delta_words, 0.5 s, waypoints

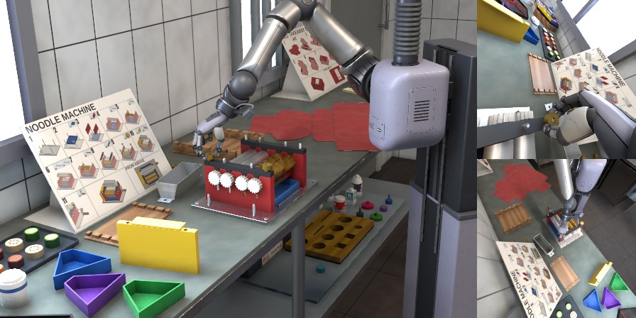R -93 578 1591, 1 100 0, -99 1 -17, 17, tips 12 25 104, 20 53 105, 5 56 105, -8 35 48. Base. Camera 714, -1 35 94, 100 3 0

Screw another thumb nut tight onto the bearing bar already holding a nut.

R left 3 up 1 cw 66 tipleft 1 close 15t502521492i499491497m500488495r500502498 B500500500
